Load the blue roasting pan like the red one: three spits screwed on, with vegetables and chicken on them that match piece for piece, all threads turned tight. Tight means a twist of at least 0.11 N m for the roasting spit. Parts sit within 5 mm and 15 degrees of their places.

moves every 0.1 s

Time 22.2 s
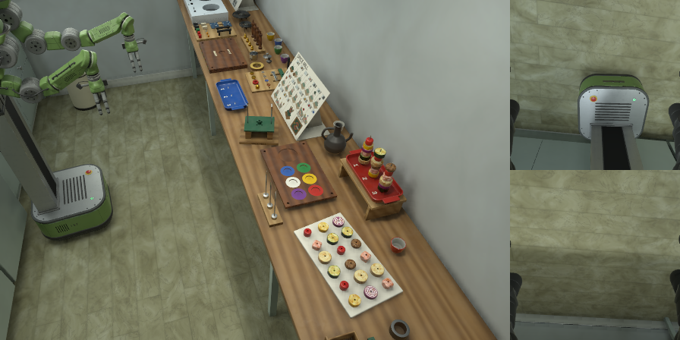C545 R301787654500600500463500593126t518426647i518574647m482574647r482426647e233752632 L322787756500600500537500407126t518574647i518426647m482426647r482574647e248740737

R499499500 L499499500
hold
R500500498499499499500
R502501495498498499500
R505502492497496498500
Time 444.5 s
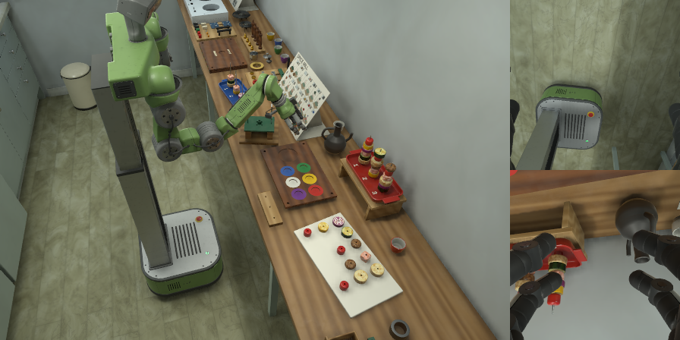C545 R546754564557582506490500599059t518462646i518537647m482537646r482463646e451747539 L358782750500600500593500537126t518574647i518426647m482426647r482574647e376722679

B504429501
B504432500
B503435500
B503438500
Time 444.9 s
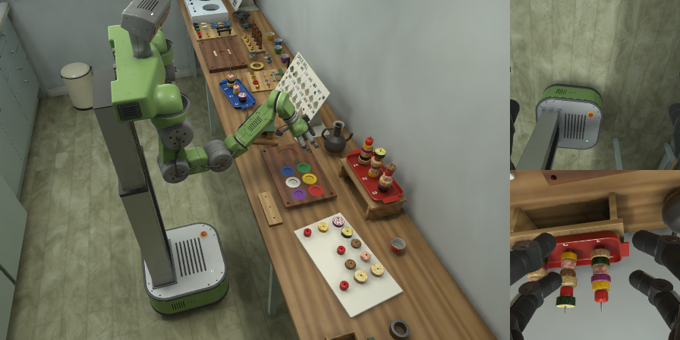C545 R556754536557582506490500599059t518462646i518537647m482537646r482463646e461747511 L367781722500600500593500537126t518574647i518426647m482426647r482574647e385722651

B503442501
B503445501
B503449501
B503454500
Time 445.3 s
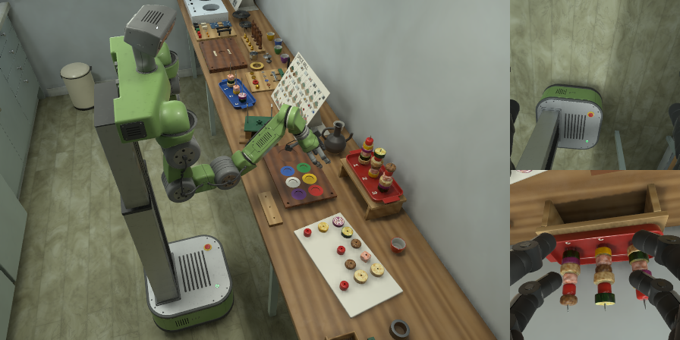C545 R563754514557582506489500599059t518462646i518537647m482537646r482463646e469747488 L374781700500600500593500537126t518574647i518426647m482426647r482574647e393722628

B502459500
B502464500
B502469501
B502474500
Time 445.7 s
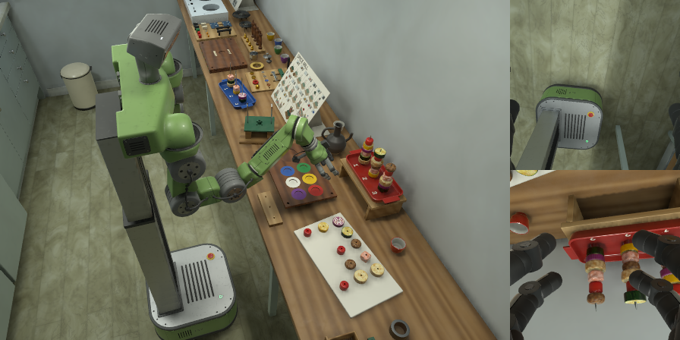C545 R568754500557582506489500599059t518462646i518537647m482537646r482463646e474747473 L379781685500600500593500537126t518574647i518426647m482426647r482574647e398722612

B501480500
B500486500
B500492500
hold
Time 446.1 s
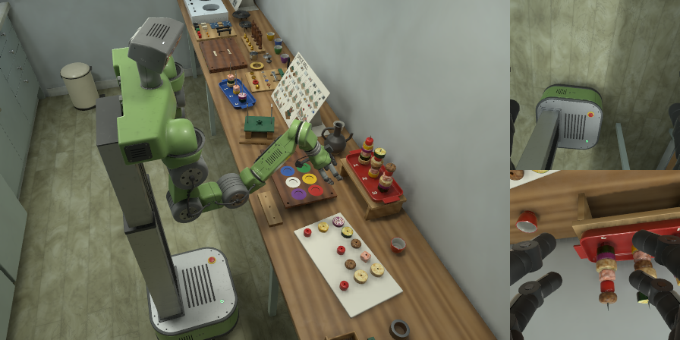C545 R570754495557582506489500599059t518462646i518537647m482537646r482463646e476747466 L381781680500600500593500537126t518574647i518426647m482426647r482574647e400722606

hold
hold
hold
hold
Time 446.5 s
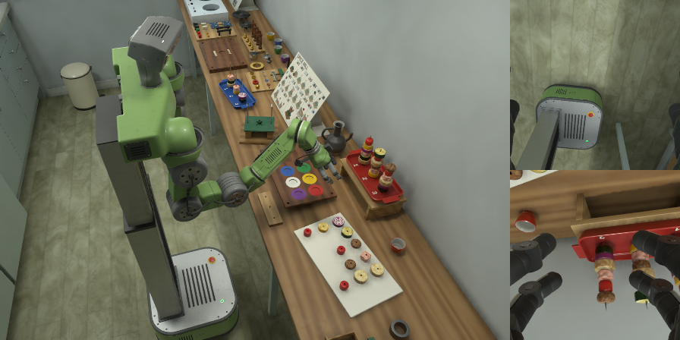C545 R570754496557582506489501599059t518462646i518537647m482537646r482463646e477747467 L381782681500600500593500537126t518574647i518426647m482426647r482574647e400722606

R500500496500500500500
hold
hold
hold
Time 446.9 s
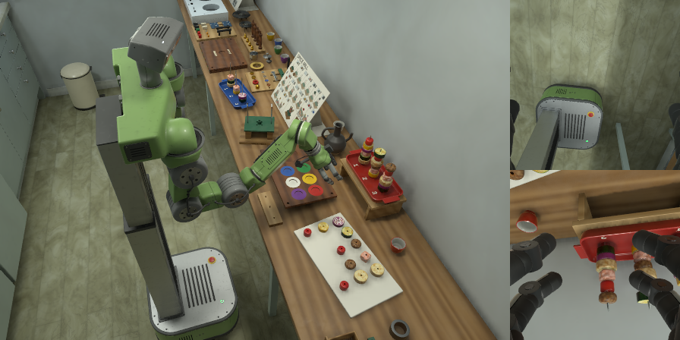C545 R570754495557582506489501599059t518462646i518537647m482537646r482463646e477747466 L381782681500600500593500537126t518574647i518426647m482426647r482574647e401722606

hold
R505506490500502500500
R511513479500504500500
R519521467500507500500
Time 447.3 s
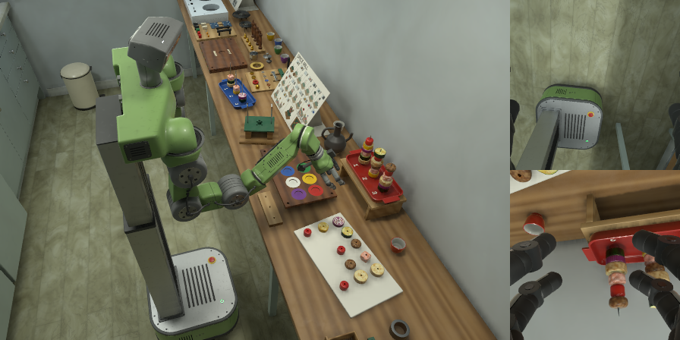C545 R573758490557582503493501600059t518462646i518537647m482537646r482463646e477748465 L381782681500600500593500537126t518574647i518426647m482426647r482574647e401722606

R524526459500509500500
R526530456500509499500
R527530455500510499500
R527531454500511499500
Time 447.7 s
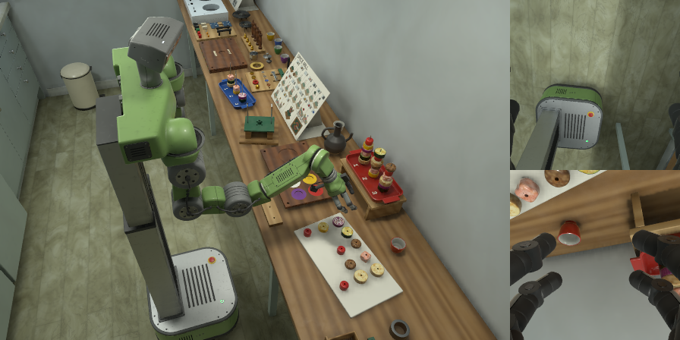C545 R585771471557582495508501600059t518462646i518537647m482537646r482463646e480752460 L381782681500600500593500537126t518574647i518426647m482426647r482574647e400722606

R527530454500511499500
R527530454500510499500
R528531453500510499500
R528531453500510499500
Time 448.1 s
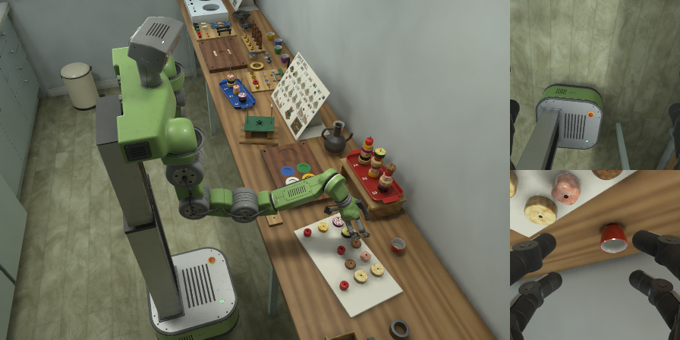C545 R597784451555582487523500597059t518462646i518537647m482537646r482463646e487754455 L381782681500600500593500537126t518574647i518426647m482426647r482574647e400722606

R527531454500510499500
R526529455500510499500
R525527458499510499500
R519521467499507499500
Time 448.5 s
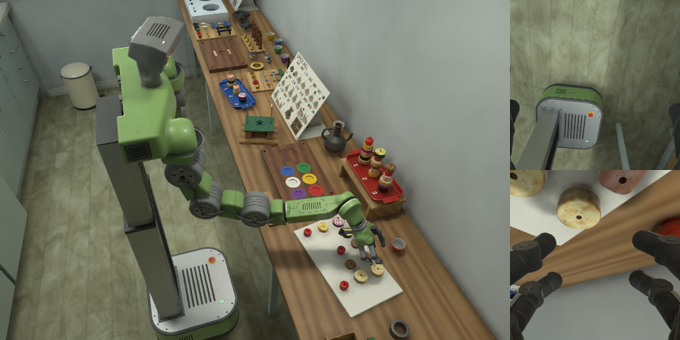C545 R608797432553582479536501593059t518462646i518537647m482537646r482463646e497752450 L381782681500600500593500537126t518574647i518426647m482426647r482574647e400722606

R512514478500505499500
R505506489
R501501496
hold
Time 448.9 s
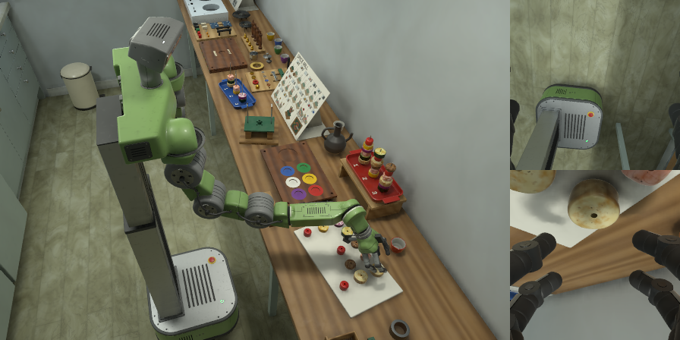C545 R610800428553582477539500592059t518462646i518537647m482537646r482463646e500751448 L381782681500600500593500537126t518574647i518426647m482426647r482574647e400722606

hold
hold
hold
R504506497
R507513496
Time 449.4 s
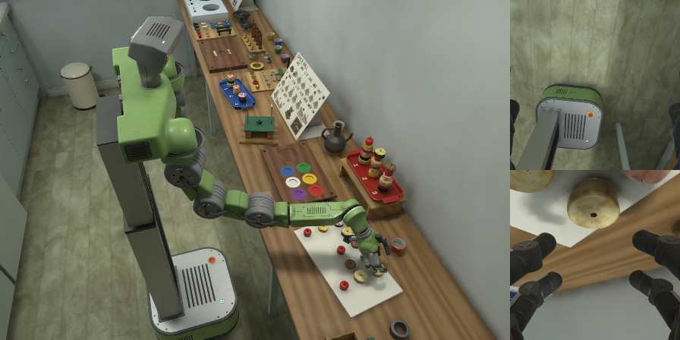C545 R611801428553582477539500592059t518462646i518537647m482537646r482463646e501751448 L381782681500600500593500537126t518574647i518426647m482426647r482574647e400722606

R506519496
R504522497t500503500i500497500m500497500r500503500
R501520497t500508500i500492500m500492500r500508500
R499515498t500512500i500488500m500488500r500512500
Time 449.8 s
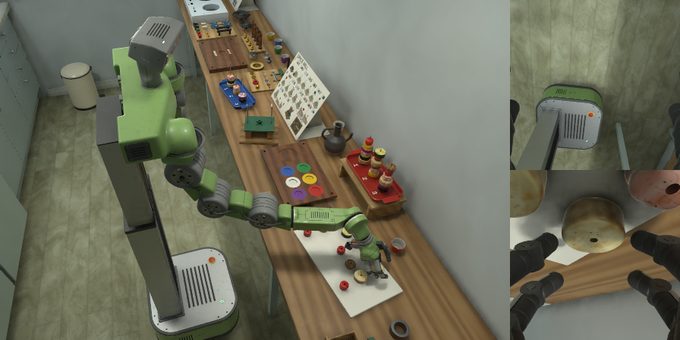C545 R613809427552582477539501592056t518464646i518536647m482536646r482464646e503751447 L381782681500600500593500537126t518574647i518426647m482426647r482574647e400722606

R499509499t500503499i500495499m500495499r500505499
Rt500503499i500493498m500495499r500505499
Rt500506499i500490498m500495499r500506499
Ri500492498
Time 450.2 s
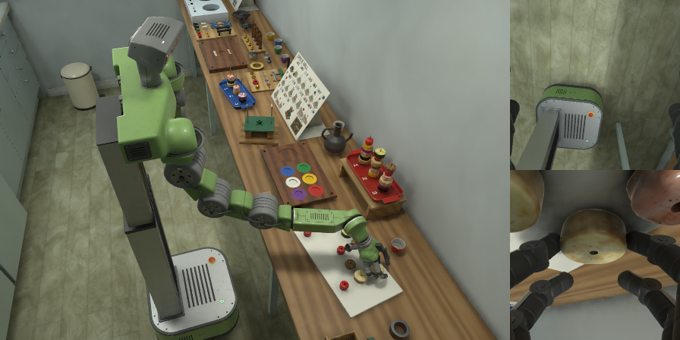C545 R613811427553582477539500592046t518469646i518530646m482527646r482473646e503752447 L381782681500600500593500537126t518574647i518426647m482426647r482574647e400722606

Ri500492499
hold
R499498499
R499487500
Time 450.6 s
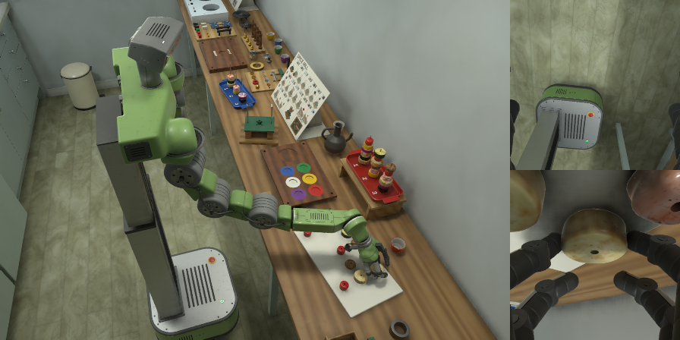C545 R613811427553582477539501592046t518469647i518531647m482523645r482477645e503752447 L381782681500600500593500537126t518574647i518426647m482426647r482574647e400722606

R497474503
R488464516500497500500
R478461532500495500500
R471463543500494500500
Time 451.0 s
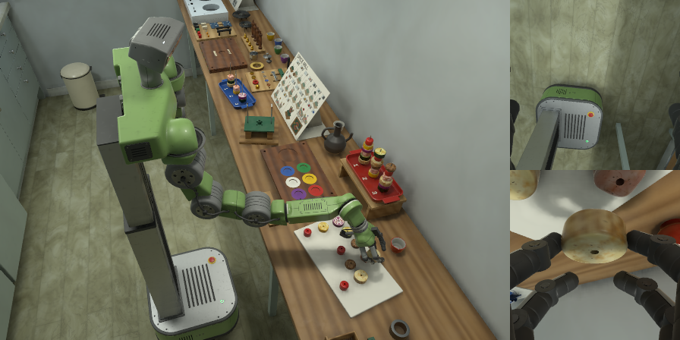C545 R607796437554582480535501594046t518469647i518531647m482523645r482478645e497752450 L381781681500600500593500537126t518574647i518426647m482426647r482574647e400722606

R468466548500493500500
R467468550500492501500
R467469551500492501500
R467469550501492501500
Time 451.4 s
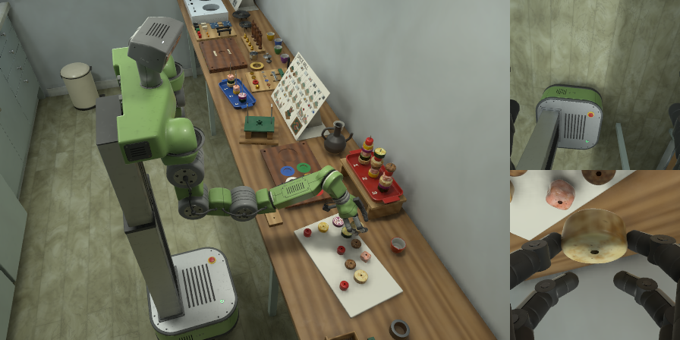C545 R593782459556582485524501597046t518469647i518531647m482523645r482478645e486754457 L381782681500600500593500537126t518574647i518426647m482426647r482574647e400722606

R467469550501492501500e482499514
R467469550500492500500
R466469551500492500500
R466468551501492501500
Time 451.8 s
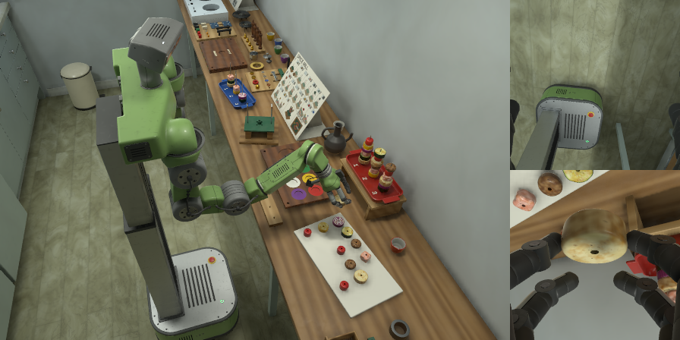C545 R579769482558581492512501599046t518469647i518531647m482523645r482478645e478753463 L381782681500600500593500537126t518574647i518426647m482426647r482574647e400723606

R467468550501492501500
R468469549501492501500
R470472545500493501500
R476478535500495501500
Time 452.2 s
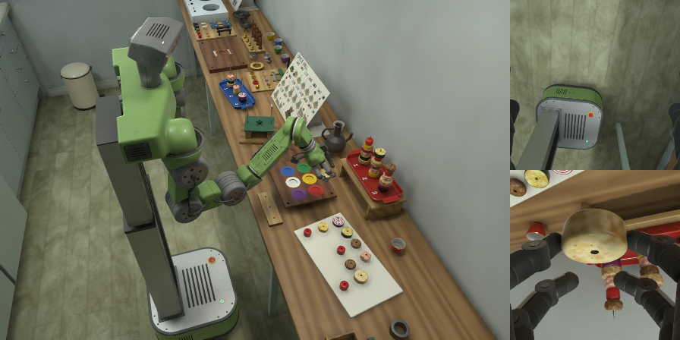C545 R566757502558582498502501600046t518469647i518531647m482523645r482478645e475748469 L381782681500600500593500537126t518574647i518426647m482426647r482574647e401723606

R483484524501496500500
R491491512
hold
hold
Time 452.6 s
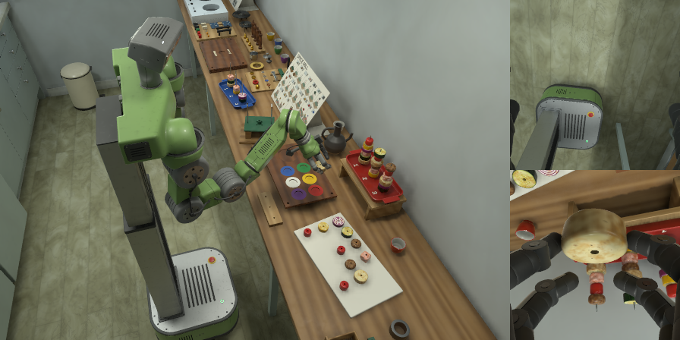C545 R563754507558582500499501600046t518469647i518531647m482523645r482478645e474746472 L381782681500600500593500537126t518574647i518426647m482426647r482574647e401723606

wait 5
R499499498
hold
hold
R499499499
B500501500
